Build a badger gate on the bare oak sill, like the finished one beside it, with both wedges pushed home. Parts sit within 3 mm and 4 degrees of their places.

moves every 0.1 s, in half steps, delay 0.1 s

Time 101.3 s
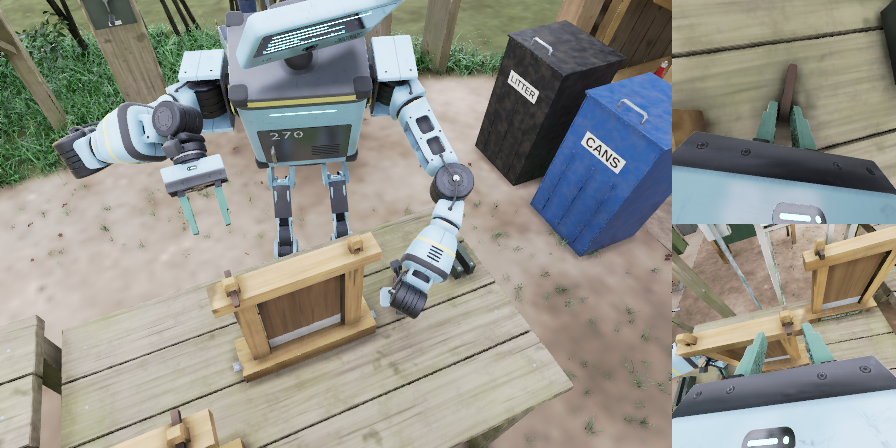C552 R432657367530556423407499464050e349661427 L533770394501585553600501497012e564694430

hold
L500498500
L500486500
L500472500
L500460500
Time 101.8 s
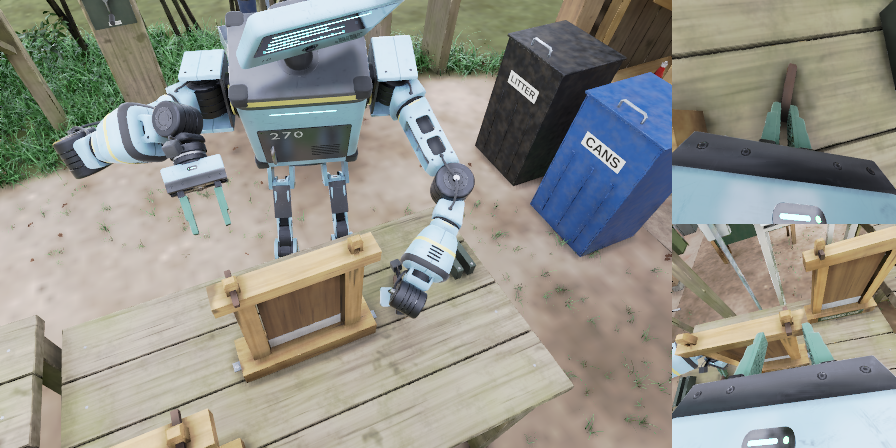C552 R432657367530556423407499464050e349661427 L533768394501585553600501497011e566693430

L500454500
L500456500
L500466500500500500500
L500482500
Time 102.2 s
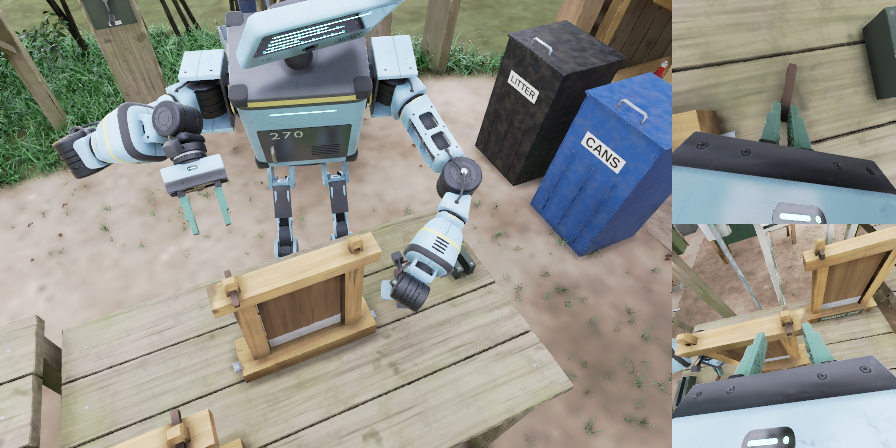C552 R432657367530556423407499464050e349661427 L533759394501585552600501497011e569689430

L500492500
hold
hold
L500486500497492499500
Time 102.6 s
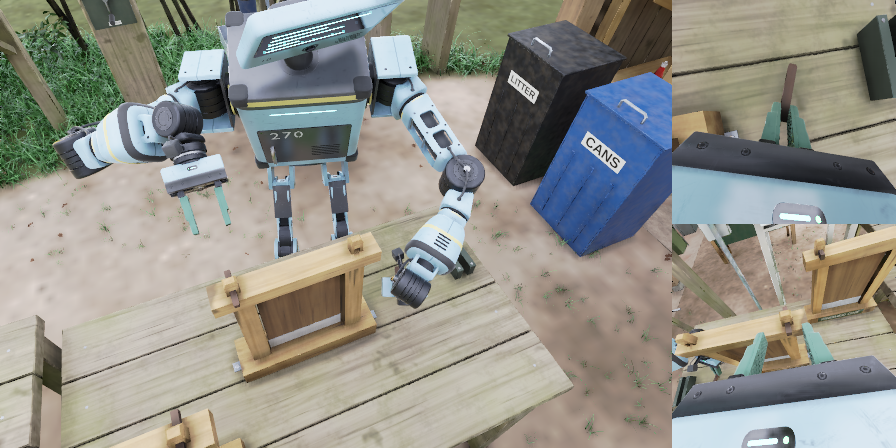C552 R432657367530556423407499464050e349661427 L533757394501585552600501497011e569688430

L497470499494480496500
L496448499492466494500
L494432502491456492500
L492418501491450492500e549456520
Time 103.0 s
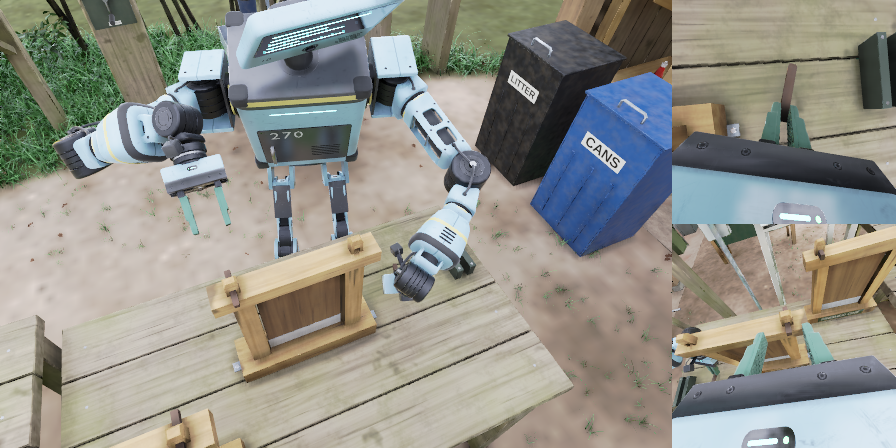C552 R432657367530556423407499464050e349661427 L533749394495588548599497515011e576684433

L488414502491446491500
L485412505489444491500
L483412506489442493500
L481416506492442494500
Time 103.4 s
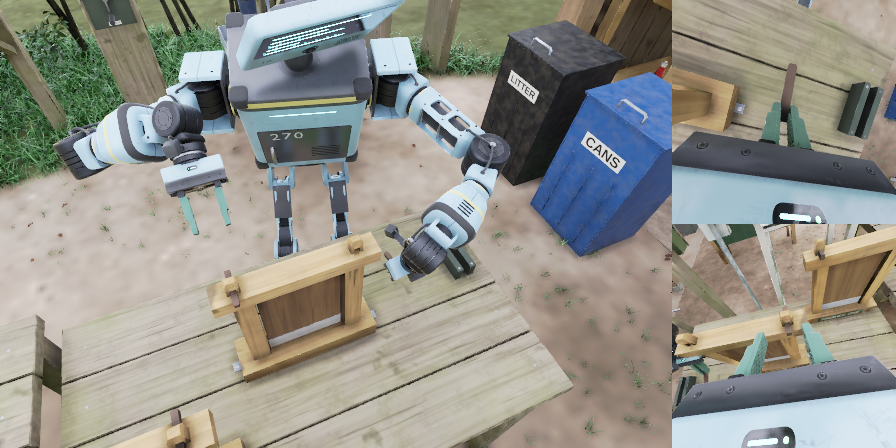C552 R432657367530556423407499464050e349661426 L530733394485591538587494548011e584676436

L478418505492442494500
L475420506492442494500
L473424507492440496500e522460520
L472430509493440498500e520460521
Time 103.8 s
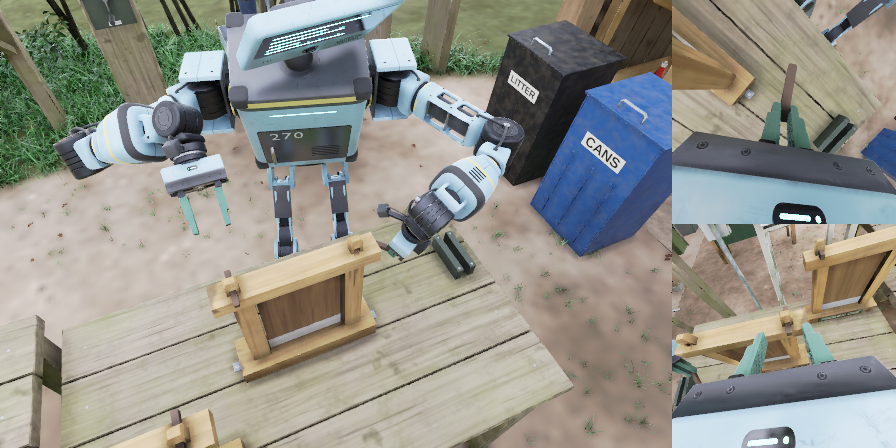C552 R432657367530556423407499464050e349661426 L525713396475595521555496584011e591666442

L470432510493442498500
L467436509493442498500
L465442508492442501500
L464446506492440503500
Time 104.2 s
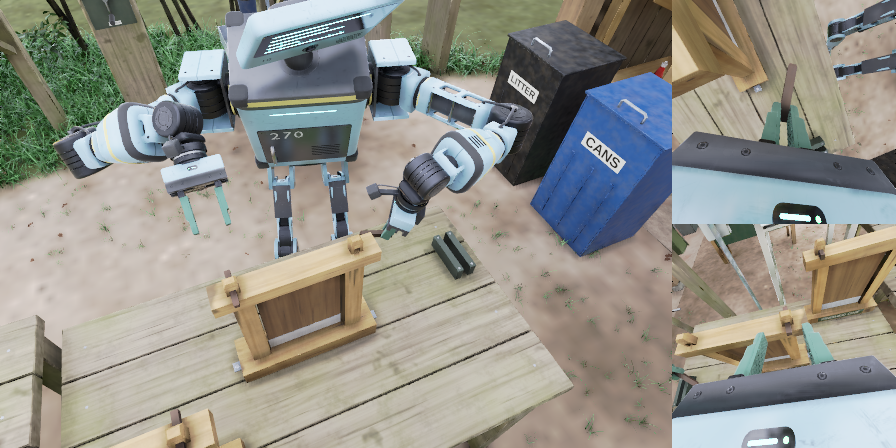C552 R432657367530556423407499464050e349661427 L518699398471596504514501599011e593659445

L465448508492440503500
L463454508492442503500
L462458506493442504500e489462493
L461462504494442506500e485458494
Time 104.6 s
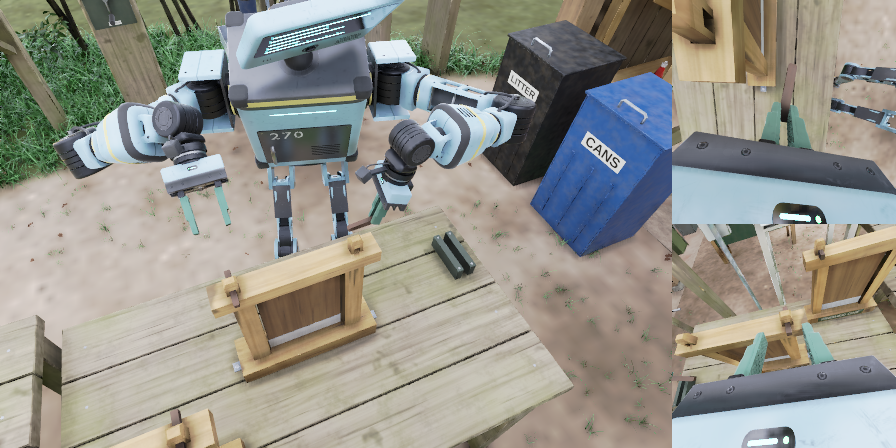C552 R432657367530556423407499464050e349661427 L511689400471595487476506597011e592654445

L464466506494442506500
L463470504494442506500
L463476504494442506500
L463478504492442507500
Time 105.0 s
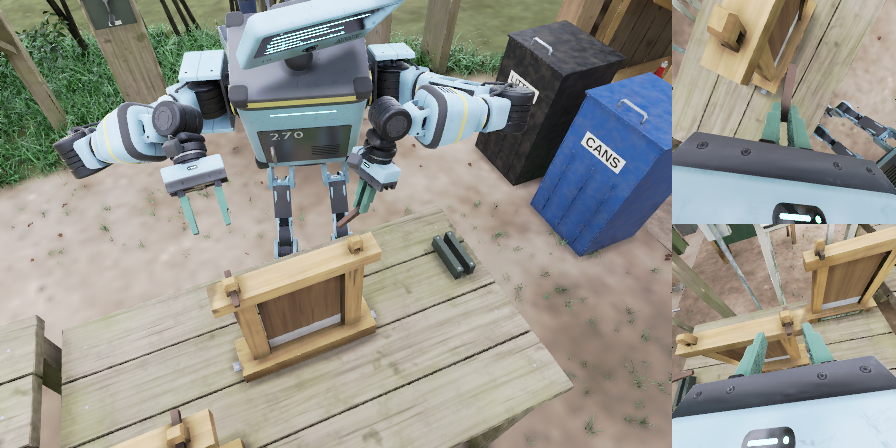C552 R432657367530556423407499464050e349661427 L502681401477592469434508574011e586644442

L466482501492440507500
L468486500494440506500
L470488499494442506500e444458479
L473492496492442507500e446458482
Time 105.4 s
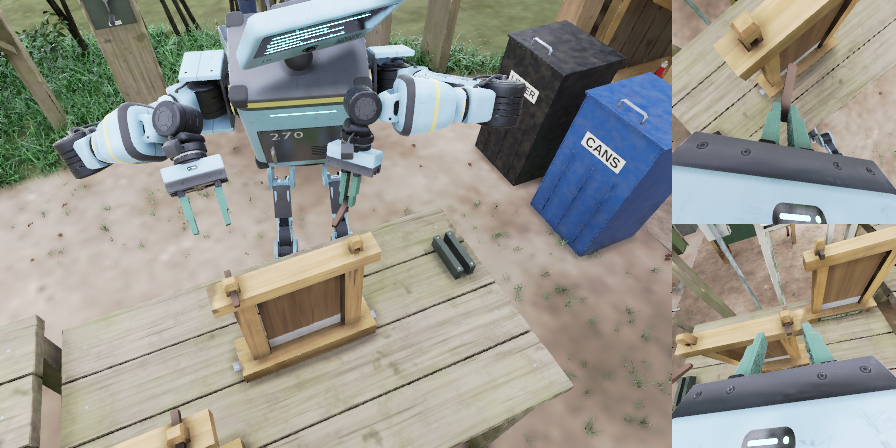C552 R432657367530556423407499464050e349661426 L496678401487590458410508544011e579638438

L477494495492442507500
L483498493492442507500
L487502492492442507500
L494504489494446506500
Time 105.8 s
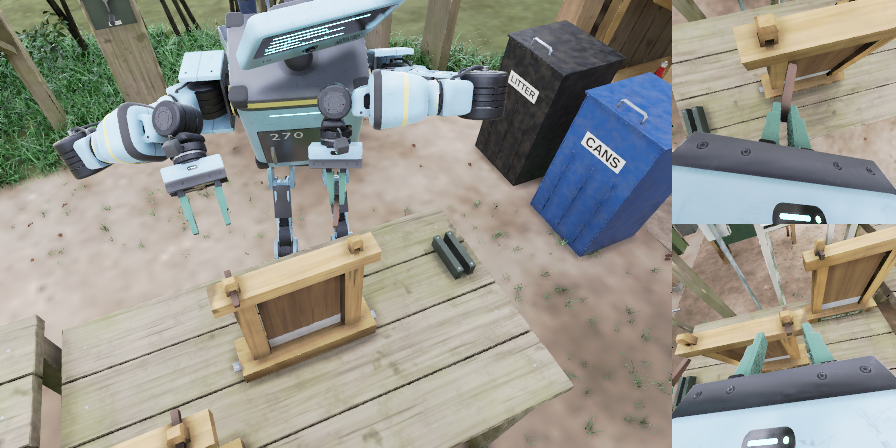C552 R432657367530556423407499464050e349661426 L491677400505586450400504497011e564630433

L498502488495454504500
L503502489497466503500
L504502492496476501500
hold
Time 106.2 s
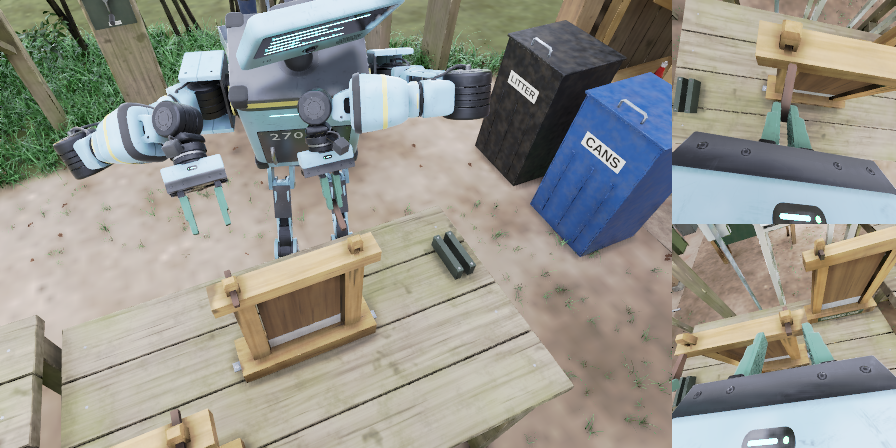C552 R432657367530556423407499464050e349661426 L490677398517585451405501469011e558628431

hold
L500500500501500502500
hold
L501502497
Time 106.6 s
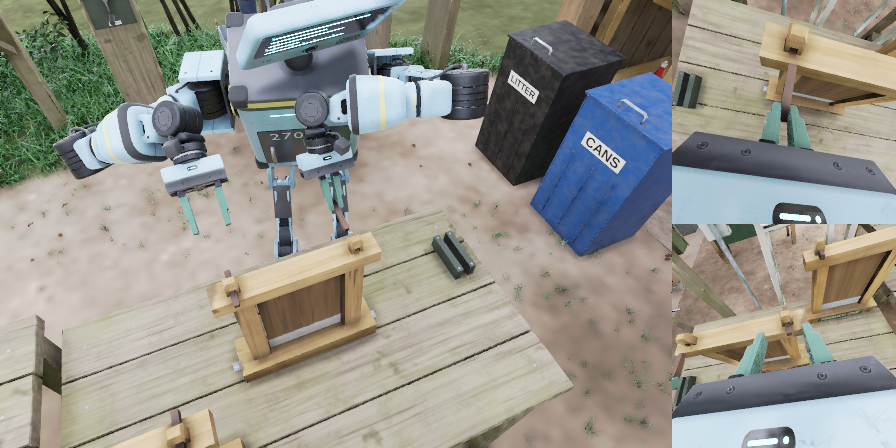C552 R432657367530556423407499464050e349661426 L491677397519585451407500464011e558628431

L507510489
L512518479
L511516477500498500500e506508498
L508508480e503500501
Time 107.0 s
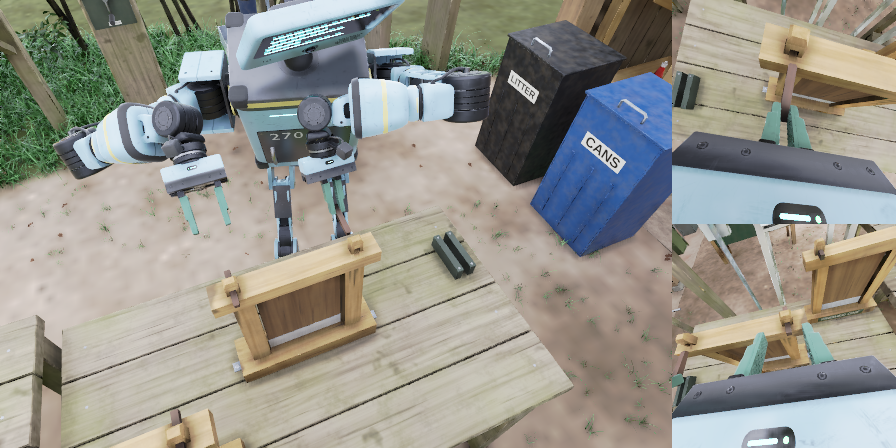C552 R432657367530556423407499464050e349661426 L492679395519585451407500463011e559630430

L507502483
L507502483
L508502480
L508502478
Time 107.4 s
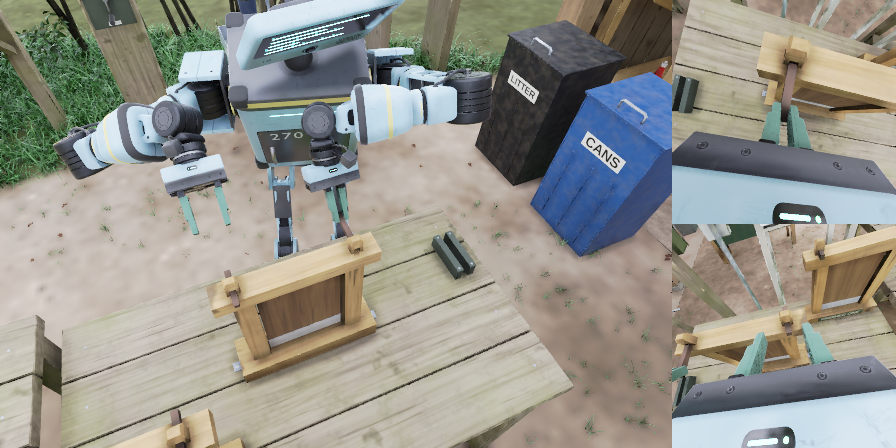C552 R432657367530556423407499464050e349661426 L494681391519585451407500463011e560631430

L510500473
L513500468
L513500468
L510502473
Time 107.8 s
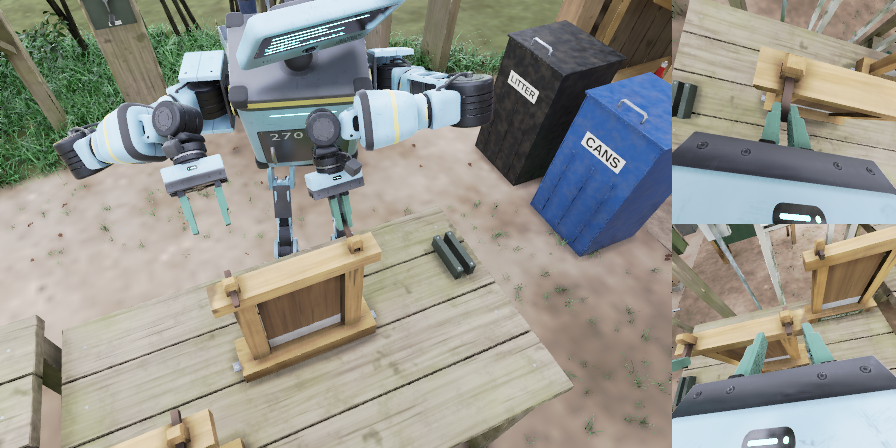C552 R432657367530556423407499464050e349661426 L496681385519585451407500463011e561632430

L508502485
L503500495
hold
hold
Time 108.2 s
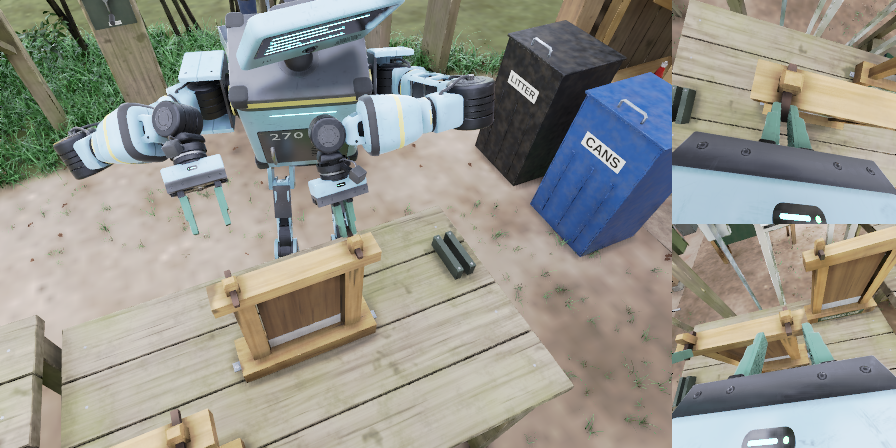C552 R432657367530556423407499464050e349661426 L497681382519585451407500463011e561633430

L500500500500500500515
hold
hold
hold
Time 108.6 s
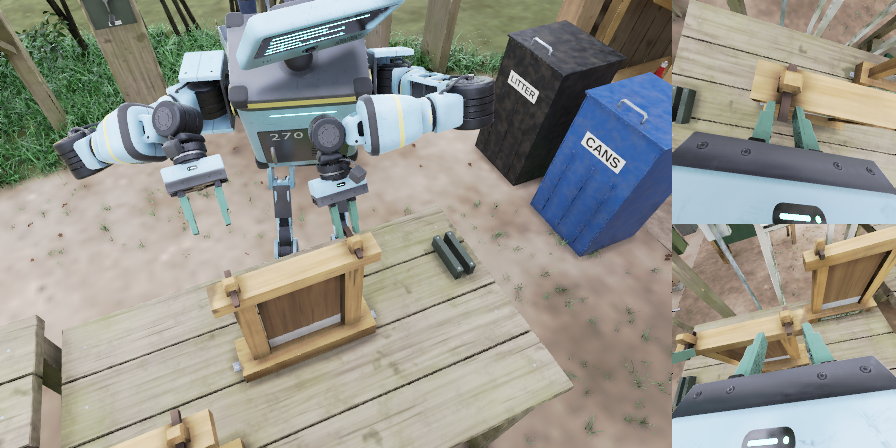C552 R432657367530556423407499464050e349661426 L497681382519585451407500463026e561633430

L499500503
L493502517
L486502534
L484504539499502498500
L486506534
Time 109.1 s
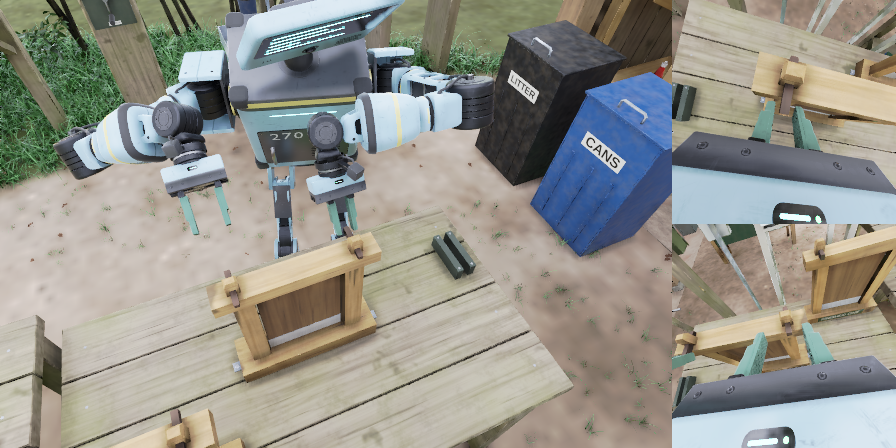C552 R432657367530556423407499464050e349661426 L496681386519585451407500463026e560632430

L492506520
hold
hold
L500500500500500500474
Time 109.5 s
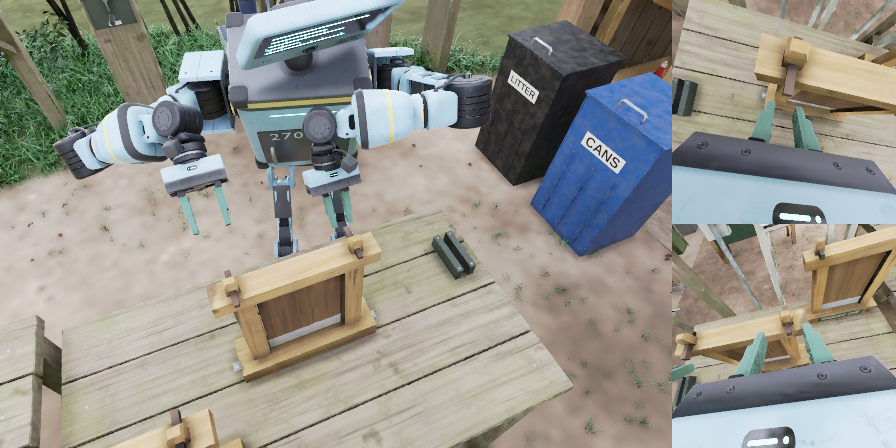C552 R432657367530556423407499464050e349661426 L494682390520585450407500464026e560632430

hold
hold
hold
L501500497
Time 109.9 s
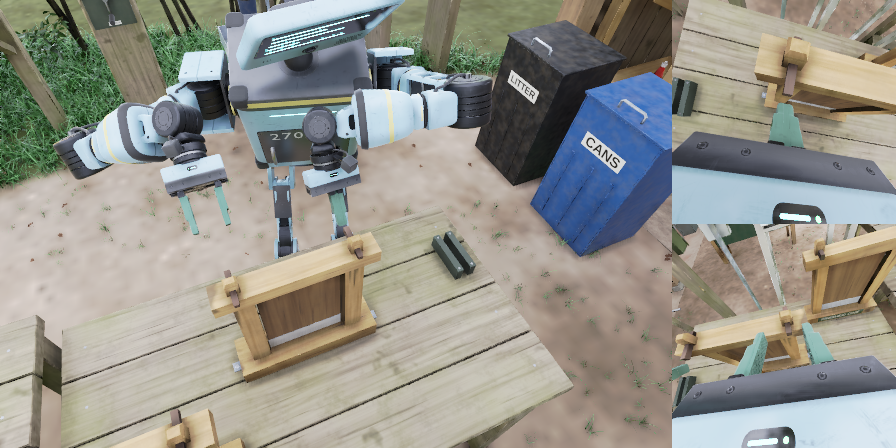C552 R432657367530556423407499464050e349661426 L494682390520585450407500464000e560632430

L502500493
L504500488
L506500485
L508500485
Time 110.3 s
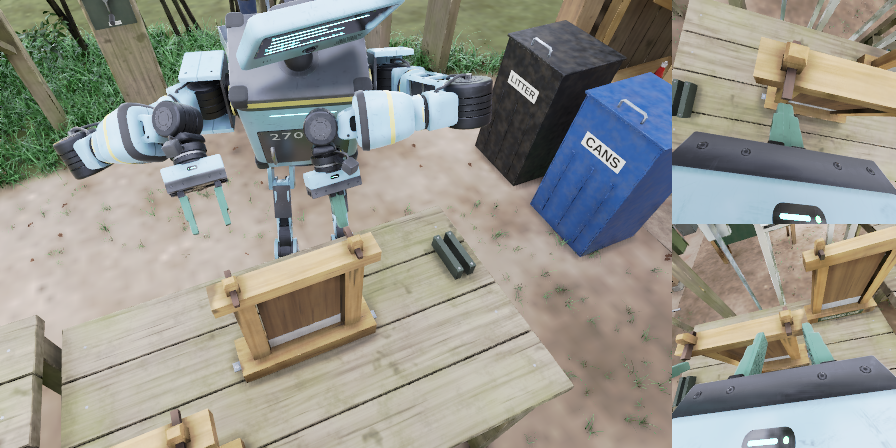C552 R432657367530556423407499464050e349661426 L495682388520585450407500464000e560632430

L506500485
L506500485
hold
hold
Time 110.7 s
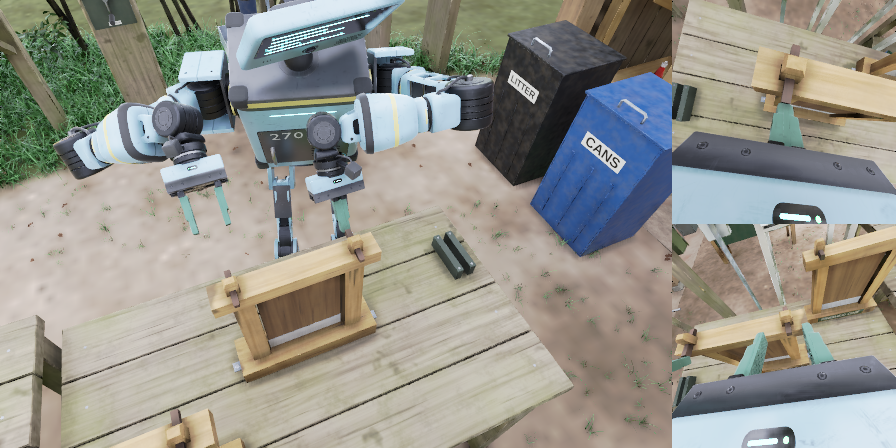C552 R432657367530556423407499464050e349661426 L496682385520585450407500464000e561633429

L500500500
hold
L499500503500500500540
L494494513500500500540
L489486525500500500540e491482505
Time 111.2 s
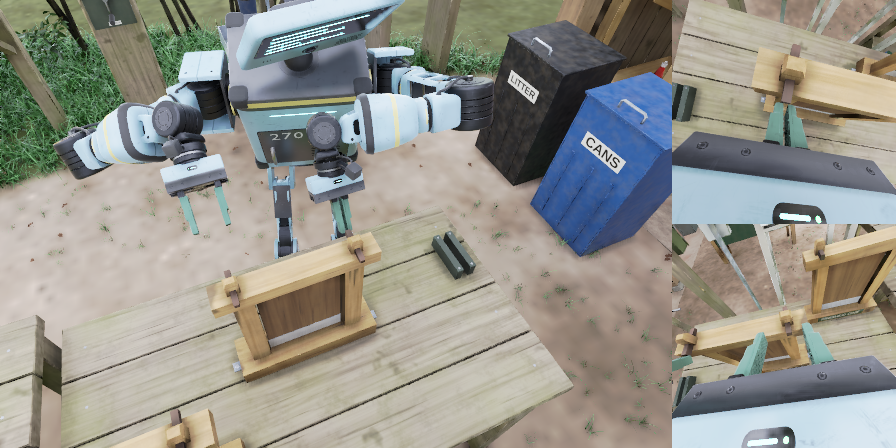C552 R432657367530556423407499464050e349661426 L496682386520585451407500464012e561633429

L487468532500500500531e493472511
L486456534500500500536
L484462539496500499500
L481476544493502498500
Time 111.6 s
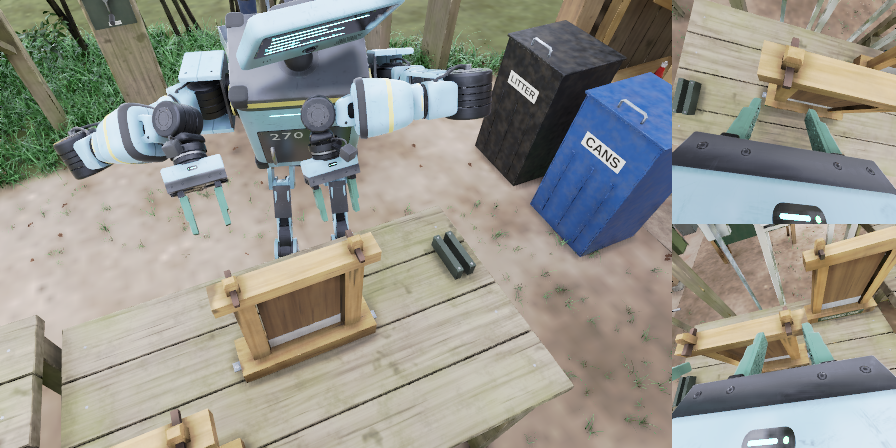C552 R432657367530556423407499464050e349661426 L493674394520584449407500464070e559627432

L478490554488502496500
L477496558483500493500
L480496549483498493500
L488494534488498496500
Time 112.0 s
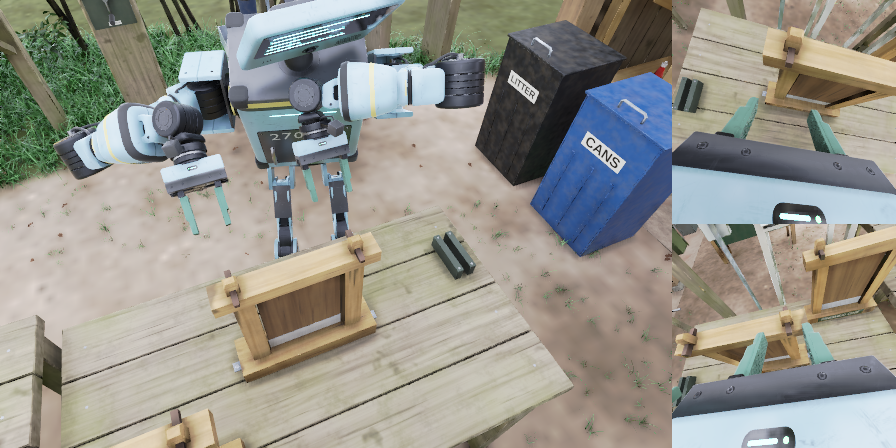C552 R432657367530556423407499464050e349661426 L488673405523577440407500464070e552622433

L495498516
L499500504499500498500
hold
hold
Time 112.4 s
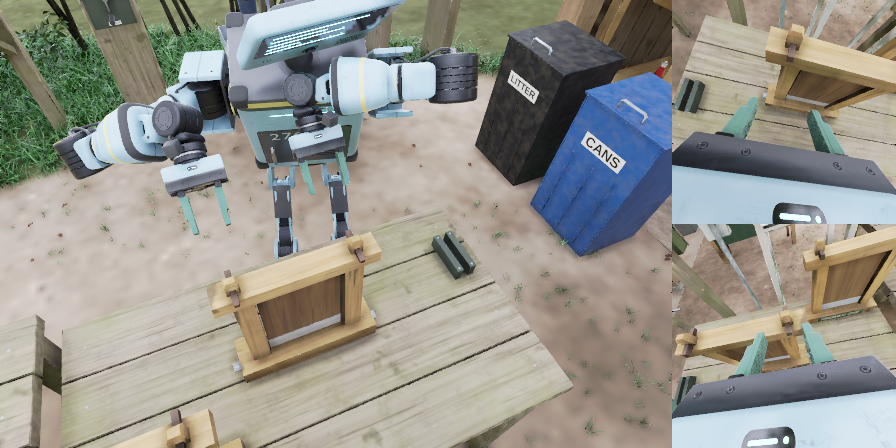C552 R432657367530556423407499464050e349661426 L487672407524575439407500464070e551621433

hold
hold
L500500500
hold
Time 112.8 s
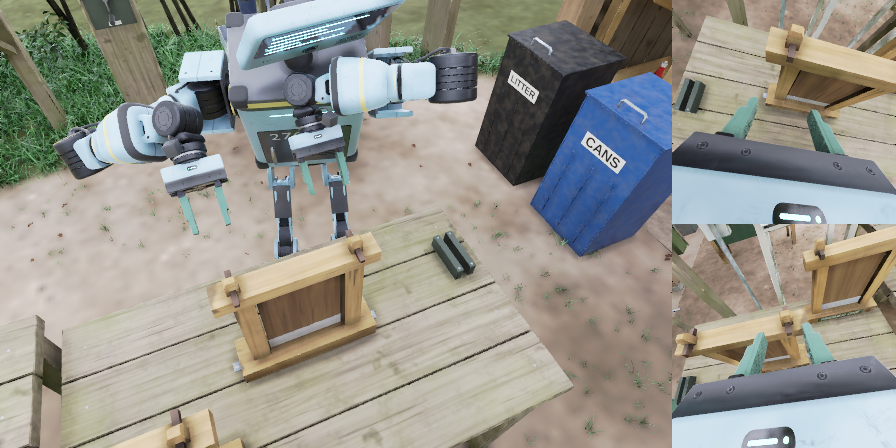C552 R432657367530556423407499464050e349661426 L487672407524575439407500464070e551621433

hold
hold
hold
hold
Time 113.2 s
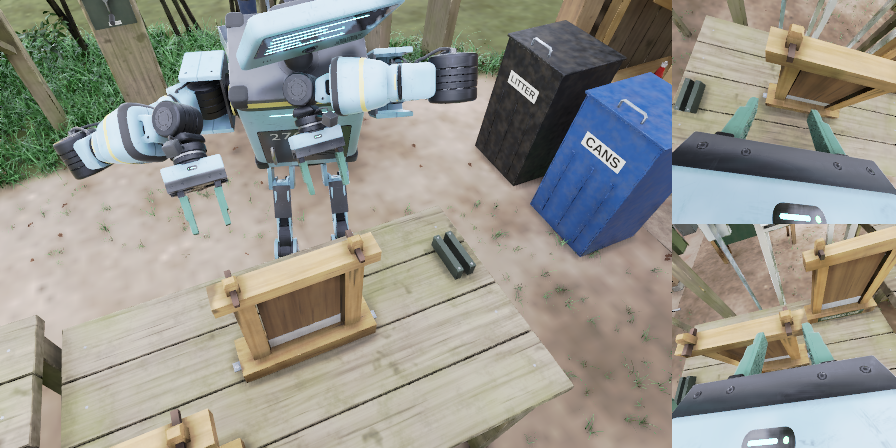C552 R432657367530556423407499464050e349661426 L487672407524575439407500464070e551621433

done
